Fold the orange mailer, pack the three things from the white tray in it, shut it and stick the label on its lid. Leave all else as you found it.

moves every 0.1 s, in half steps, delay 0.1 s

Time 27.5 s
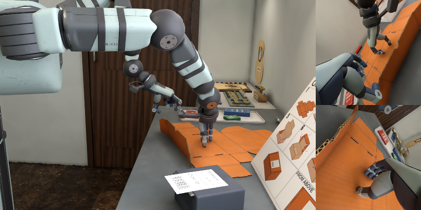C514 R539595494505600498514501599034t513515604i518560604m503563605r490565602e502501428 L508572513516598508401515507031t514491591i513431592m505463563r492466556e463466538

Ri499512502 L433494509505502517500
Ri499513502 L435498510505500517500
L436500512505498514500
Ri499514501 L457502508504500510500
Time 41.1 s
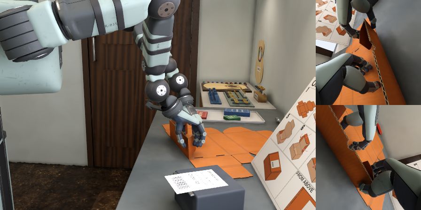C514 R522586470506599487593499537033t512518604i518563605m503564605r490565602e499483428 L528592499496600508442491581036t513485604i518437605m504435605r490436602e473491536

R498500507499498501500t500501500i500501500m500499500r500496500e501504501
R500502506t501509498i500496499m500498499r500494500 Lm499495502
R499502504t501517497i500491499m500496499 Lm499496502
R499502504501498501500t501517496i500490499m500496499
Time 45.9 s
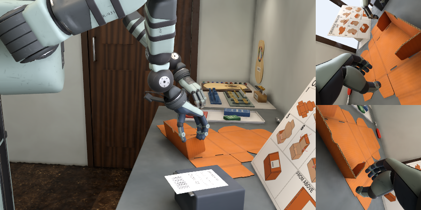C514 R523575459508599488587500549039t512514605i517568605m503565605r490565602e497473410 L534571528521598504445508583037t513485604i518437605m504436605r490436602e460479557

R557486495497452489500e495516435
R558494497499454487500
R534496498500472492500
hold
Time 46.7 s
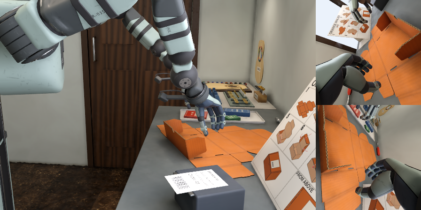C514 R536571458520598492563493578039t513514604i517566605m503565605r490565602e495474394 L534571528521598504445508583037t513485604i518437605m504436605r490436602e460479557

R496498499 L496498499
R494498497 L494496497
hold
hold
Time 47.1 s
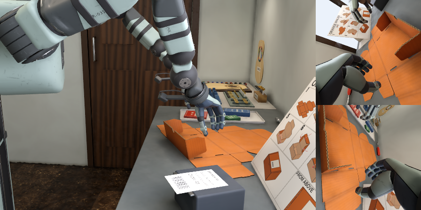C514 R536571458520598492563493578039t513514604i517566605m503565605r490565602e495474394 L534570528521598504445508583037t513485604i518437605m504436605r490436602e460479557

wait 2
Lt500503500i499496501m500504498r500501500
Lt500510501i498488501m500517489r500510496
Lt500519500i496480500m501524475r501527479
Lt500522499i496480498m501523464r502529463
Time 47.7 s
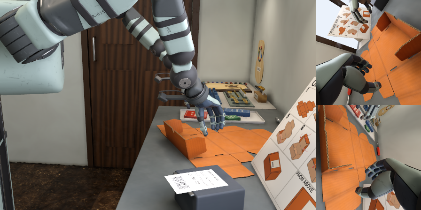C514 R536571458520598492563493578039t513514604i517566605m503565605r490565602e495474394 L534570528521598504445508583039t513488605i517432606m504441603r490438601e460479557

Lt500517498i497486498m502512469r501519460
Lm501504484r501505474
Lm500501494r501501490
Lm500500497r500500496
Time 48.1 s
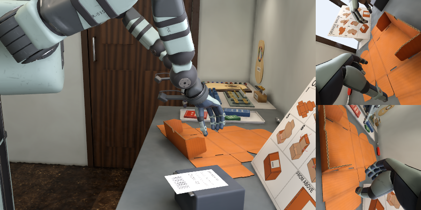C514 R536571458520598492563493578039t513514604i517566605m503565605r490565602e495474394 L534570527521598504445508583060t513510604i513412604m505464566r491467560e460479557

Lr500500498
Rt500497501i500503501m500496498r500499499
Rt500490501i498511501m500483489r500488495
Rt500482500i497517500m501476476r501474481
Rt500480498i496518498m502477465r502471465
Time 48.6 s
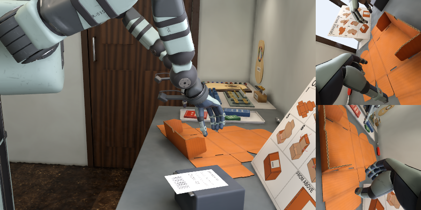C514 R536571458520598492563493578042t513510605i517570606m503559602r490562601e495474394 L534570527521598504445508583061t513511603i513411604m505464563r492466556e460479557

Rt500485498i497513498m502488469r502480463
Ri498507498m501495481r501493473
Rr500499487
Rt500499500m500499497r500500494
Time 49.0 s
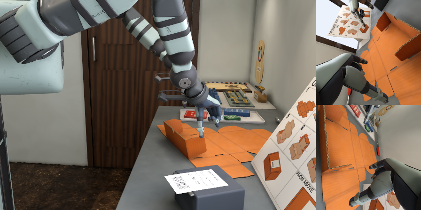C514 R536571458520598492563493578059t512491604i513588604m505537565r492533562e495474394 L534570527521598504445508583061t513511603i513411604m505464563r492466556e460479557

hold
hold
hold
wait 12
R513506502500490497500t500502501i500498501 L503506506500500497500t500499500
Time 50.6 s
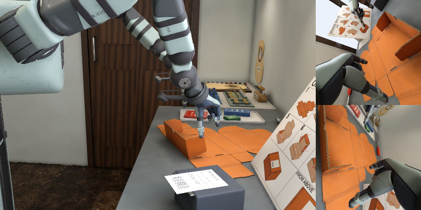C514 R536571458520598492563493578060t512490603i513589604m505536563r492533556e495474394 L534570527521598504445508583061t513511603i513411604m505464563r492466556e460479557

R530512505501482496500t500503501i500495502 L508512511500500494500t500493502i500506502m500500499r500500499
R537516503501482496500i500494502 L513514513500500494500t500499500i500501500
R537514503503482494500t500508502i500488502m500500499r500501499 L511514512500500494500t500497501i500503501
R534514506503480494500t500503500i500497500m500501500 L510514510500498494500t500496500i500504500
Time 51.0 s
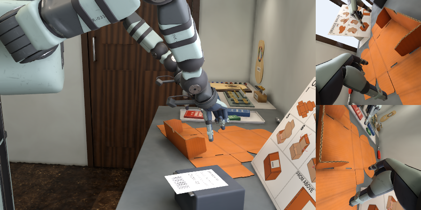C514 R543574459524597495553491584055t513492604i513584606m505536563r492533556e496478393 L536573530524597504445510583056t513507604i513415605m505463562r492466555e461482558

R532514505503480494500t500504499i500498497 L511512512500498494500t500491502i500506502
R532512505501482496500t500503497i500501496 L511512512500500494500t500498500i500499499m500500501r500500501
R535514505501482496500t500504496i500498495r500500501 L510514513499500496500t500498498i499500498
R534514506503482494500t500506496i500497498 L510514513497500494500t500498496i499500497
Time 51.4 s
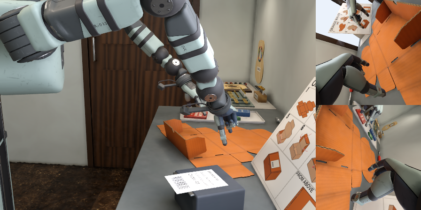C514 R551577460527596501540488591047t513499603i513579603m505537562r492534555e498483395 L539576532528596504445512583048t513502605i513419606m505464562r492466555e462486558

R532514505503482494500t500508501i500492501m500499498r500500499 L510512510500500494500t500496494i500504494
R530512505501482496500t500500498i500500498m500499500r500499500 L508512509500500494500t500496494i500504494
R527512502501484496500t500502494i500498493 L508512509t500496493i500504494
R524514502501486496500i500500494m500500501r500500501 L507512510500498497500t500495493i500504494
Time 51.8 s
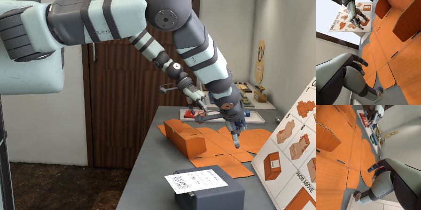C514 R558581461530595506527485595039t513504601i513574601m505536562r492534555e501489398 L542580535531595503446515583041t513497599i513424600m505464563r492466556e462491559

R524514505501488496500t500503493i500497494 L506514506499498496500t500494493i500504494
R527518505501486496500t500504495i500496495 L508518509500500494500i500504494
R528528506501484496500t500503500i500497500 L507528510t500496500i500503500m500500499r500500499
R520546506501488496500t500509500i500492499m500500498r500500498 L507546504500500497500t500491499i501509499m500500497r500500498
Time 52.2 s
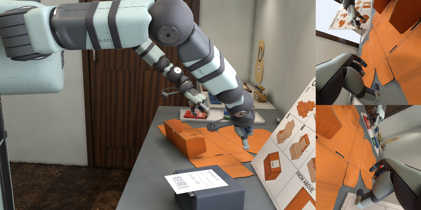C514 R565585462532594510516484597033t513508593i513570593m505536563r492534556e502496401 L544583537534594504446517582032t513491591i513429593m505464563r492466556e463496559

R510558504501494499500t500501498i500499498m500501500r500500499 L503558500t500499500i500501500m500500499r500500499
R503538503501496499500t500503499i500497500m500500499 L499540499t500495498i500505497m500500499r500500499
Rt500508497i501492496m500500498r500500498 Lt500504499i500496498m500500502r500500501
R496496499t500498499i500502499m500500501r500500501 Li500497499
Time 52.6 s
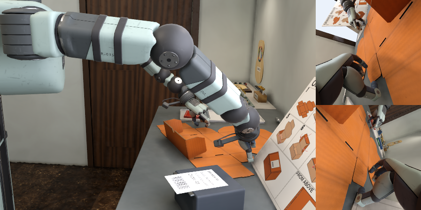C514 R567594464532594513511483598028t513511592i513567593m505537562r492534555e503508406 L545593537535594503446517582025t513486591i513434592m505464561r492466554e465506557

R496498499m500500501 Lm500500501
Rt500494499
hold
R497500500 L499500499499498499500
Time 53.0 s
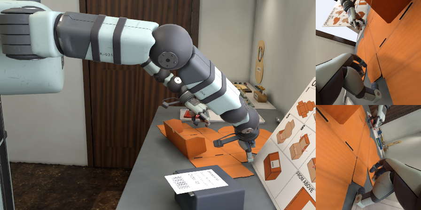C514 R567594463533594513511483598030t513510591i513568591m505537562r492534555e503509406 L545593537535594504446517582030t513490591i513431592m505464562r492466555e465506557

R496506499500498500500 L499506499499496499500
R494514497500494500500 L500512500500494500500
R496516496500492500500 L501516499500492500500
R497514497500494500500 L501514499500492500500
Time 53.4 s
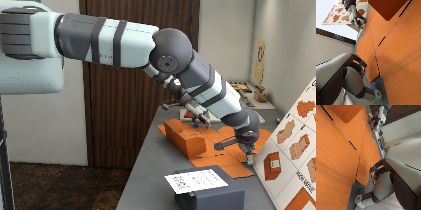C514 R567597463532594514508483598030t513510591i513569591m505537562r492534556e503511406 L545595537535594504443518580030t513490591i513431592m505464562r492466555e465507557

R496510499 L497510500
L497508500
L497504500
R499504501 L500504497t501502501
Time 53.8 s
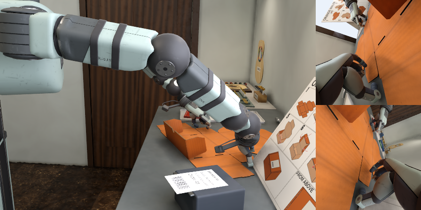C514 R567598463532594514506483598030t513510591i513569591m505537562r492534556e503513407 L546595537535593505441518579030t512490591i513431592m505464562r492466555e465508556

R496504507 L502502490
R493504515t500499500 L503502483
R491502520 L503504480t502501500
R491502517 L502502482
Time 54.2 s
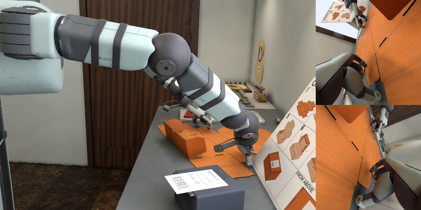C514 R566598465532594514506483598030t512510591i513569591m505537562r492534556e503513408 L547595536535594506441517579031t511491591i513431592m505464562r492466555e466507556

R493502510 L499502487
Rt502499500
Lt503499500
Rt503500500
R496502504
R494502506t503501500 L499502490t504498500
R493504510t503501500 L499504487
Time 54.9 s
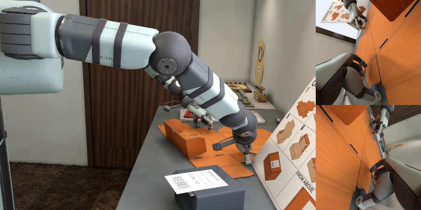C514 R566598467532594514506483598032t512508591i513569591m505537562r492534556e503512409 L547595534535594506441517579032t511492591i513431592m505464562r492466555e466507555

L499504487t504498499
Rt504502500 L499504487t504497499
hold
Rt505503499 Lt505497499
R494504508 L499502487t505496499
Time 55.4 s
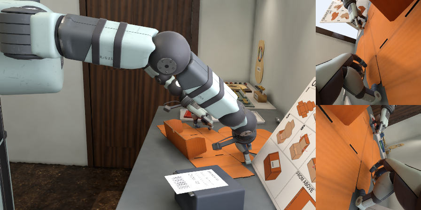C514 R566597467532594513506484598032t511508591i513569591m505537562r492534556e503512409 L547595534535593506441517579032t511492591i513431592m505464562r492466555e466507554

R494500508t505504499 L499500487
R491498508 L500498486
R491494508506500500500 L499494484494500497500
R490490510508500500500 L499490484493500496500t505496498
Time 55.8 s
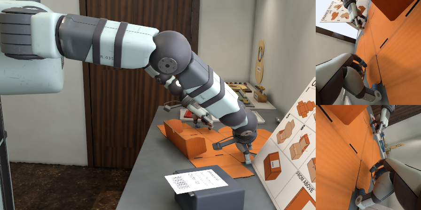C514 R566597467532594514506484598032t512508592i513569591m505537562r492534556e503512409 L547595534535594506441517579032t512492592i513431592m505464562r492466555e466507555

R491486511510500499500t504505498 L497488486492500494500t505495498
R493482513508498500500 L499484484t504495497
R491476517503498500500 L500476480497502500500
R490472521494500500500t504506497 L502470476504502504500t503495497
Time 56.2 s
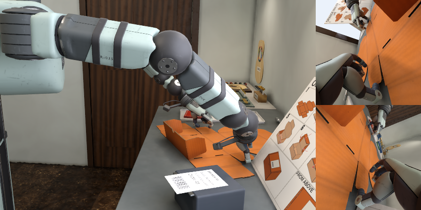C514 R566595466532593518506480598032t513508592i513569591m505537562r492534556e503512407 L547593534537593503441521578032t514492592i513431592m505464562r492466555e465506556

R487472527483500503500 L503470472513502510500
R487474529476500504500t504506496 L506474469518500516500t503495497
R488480528474500502500t504506496 L508480470519500517500t503495497
R490484521479500504500 L503484477517500514500t503495497
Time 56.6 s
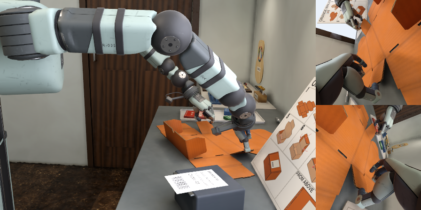C514 R565589469532595504506494600030t513510591i513569591m505537562r492534556e504502411 L548587532529595514440506580031t513490591i513431592m505464562r492466555e468498552

R494486503494500503500 L499484496504500504500
R502484484506500500500 L494482514493500496500
R502486484507502499500t500498499 L493486513t500501499
Rt499497500 Lt499503499
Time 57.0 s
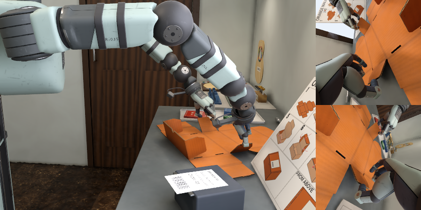C514 R566586468531595500506498600025t516515589i513569591m505537562r492534556e503497413 L548584532526595516440503580025t516485589i513431592m505464562r492466555e468493550

Rt498496500 Lt498504500
Rt498495500 Lt498505500
Rt498496499
Rt498496499 Lt499504499
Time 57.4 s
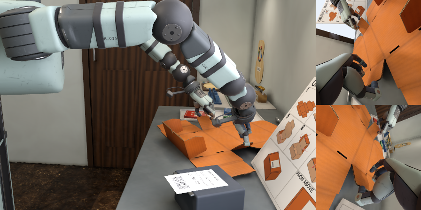C514 R565585468531595501506497600029t515512590i513569591m505537562r492534556e503496412 L547583532527595516440504580029t514488590i513431592m505464562r492466555e468492550

Rt498497499 Lt499503499
Lt499503499
Rt500499500 Lt499502500
Lt500501500
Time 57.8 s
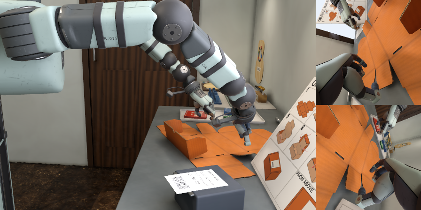C514 R565585468531595501506497600031t512509591i513569591m505537562r492534556e503496412 L547583532527595516440504580031t513491591i513431592m505464562r492466555e468492550

R500504497503500500500 L499504504497500497500t500499500
R507516487511498500500 L498518513490500493500t500499500
R514528480518498499500 L498530521487498490500
R516534479518498499500 L498536521486498488500
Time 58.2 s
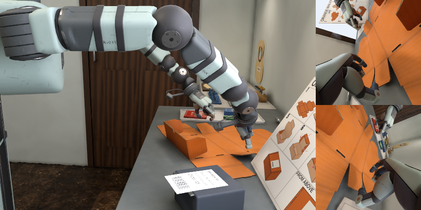C514 R567588466531595506506491599031t513509591i513569591m505537562r492534556e504499411 L547586534530595511440509580031t513490591i513431592m505464562r492466555e467495552

R510534485516498499500 L498534516487500490500
R503534492513500499500 L497534506489500491500
R494526506509500497500 L499526490
R490506524504502499500 L503506475497498497500
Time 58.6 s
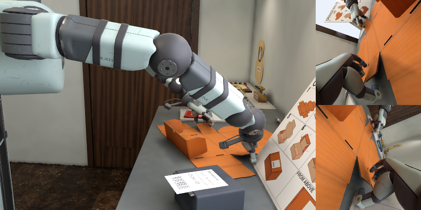C514 R569596464531593517505481598031t513509591i513569591m505537562r492534556e503513408 L548594536536593504441520578031t513490591i513431592m505464562r492466555e465506556

R487482535501504501500 L511480462497496500500
R488456534500508503500 L512456466500492503500
R490446532500514506500 L512446469499484504500
R488452539504524507500 L513452462494476503500
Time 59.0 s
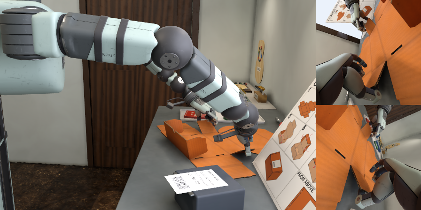C514 R567591471531594516510480597031t513509591i513569591m505537562r492534556e503509410 L551588530535594504437520575031t513491591i513431592m505464562r492466555e467504553

R488468545508530506500 L513468456490472501500e506482486
R491484545510530507500t500501500 L516484459487470501500e507502487
R492496541510532507500e500508517 L515496463487468501500
R492504535508532506500e501516516 L513506468489466500500
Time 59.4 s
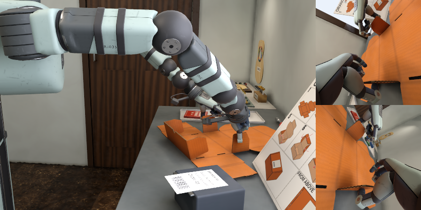C514 R565585482529594515535475590031t512509591i513569591m505537562r492534556e504502413 L555583520533594504420525555031t512491591i513431592m505464562r492466555e469498550

R492512530510532504500 L510514470490468498500
R494518528510532504500 L510520473490468498500
R494530523510532504500 L509528478490468498500
R497538517510528504500 L506538483490472498500t501500500
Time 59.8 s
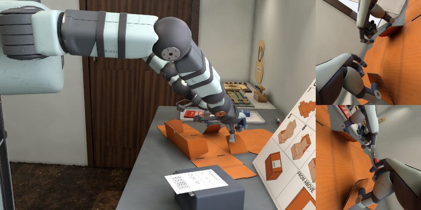C514 R564589487529595515554471579030t512510591i513569591m505537562r492534556e504505415 L557587515532594504411529534031t512490591i513431592m505464562r492466555e471502546

R497536511508522506500 L503536489492478500500
R497520506 L500520494
L499502499499496499500
Lt502501500
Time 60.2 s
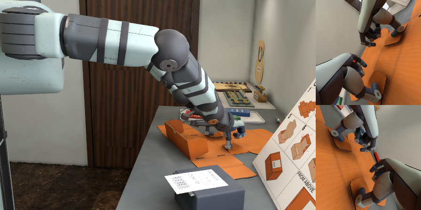C514 R564594490528595515565470570030t513510591i513569591m505537562r492534556e503511419 L558592513532595504407531520030t512490591i513431592m505464562r492466555e472508542

Rt501499500
R499494499503496503500 L496496499500502500500
R499482493511484514500 L492484500503506500500
R499470484518472522500 L490468504504510499500
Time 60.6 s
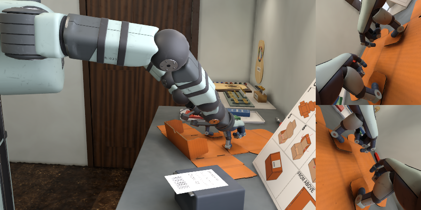C514 R564594490525595518564470571031t513509591i513569591m505537562r492534556e503511419 L558592513532595503407531521031t513491591i513431592m505464562r492466555e472508543

R499462479521468524500 L490460507504514499500
R499460473517466523500 L487458513504516499500
R501456463508464517500 L481454527503522500500
R501456452503466509500 L472454538501528501500t499500500
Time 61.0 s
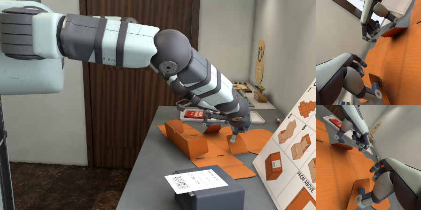C514 R564586485502594533550470581031t513509591i513569591m505537562r492534556e503511412 L556583515533594503410531532031t514491591i513431592m505464562r492466555e471500547

R493462440499468504500t499500500 L460464547501530501500
R481472432494470500500 L447474549504530501500
R475478419494470497500 L434478553507530502500
R469486413496470496500 L426484552508530500500e455480554
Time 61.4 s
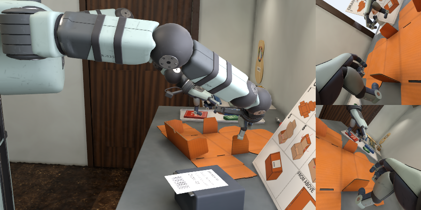C514 R562579471492595531530472591031t513509591i513569591m505537562r492534556e503508407 L546576525532595498420528553031t513491591i513431592m505464562r492466555e464492557

R466492410493468496500 L421490554507530499500
R468500412493468496500 L424500557506530500500
R472512413494468494500 L425514558507532502500
R475528413493468496500 L430528557508532500500
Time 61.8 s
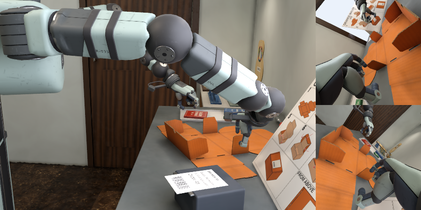C514 R556578452490596525506476597031t513509591i513569591m505537562r492534556e502504397 L529575537532595496434525571031t513491591i513431592m505464562r492466555e453487569

R479542418493470496500 L438540554507532499500
R483540436496474496500 L451540544506526500500
R491522467 L471524525503514500500
R496504493
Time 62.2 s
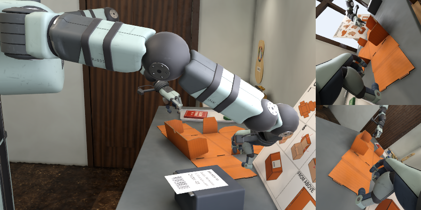C514 R552586436488597519485479597031t513509591i513569591m505537562r492534556e501512394 L517583548531595495451521584031t513491591i513431592m505464562r492466555e447490574

hold
hold
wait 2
R496496501
hold
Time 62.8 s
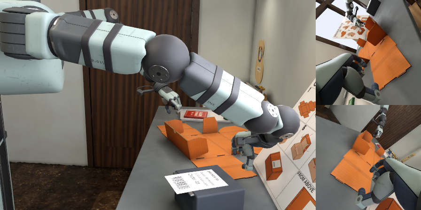C514 R552586436488597519485479597031t513509591i513569591m505537562r492534556e500513394 L517584548531595494451521585031t513491591i513431592m505464562r492466555e447491574

R496496501
hold
hold
R496516501 L500516500
